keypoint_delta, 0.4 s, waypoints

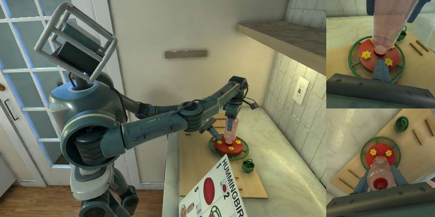R 295 526 723, 0 100 0, -53 0 -85, 56. L 253 628 752, 61 58 -54, -66 0 -75, 0. Base. Camera 687, -3 50 87, 100 6 0

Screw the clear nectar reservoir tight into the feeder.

R501510500516500479485500523 L501504501499503500499503500 B500500500
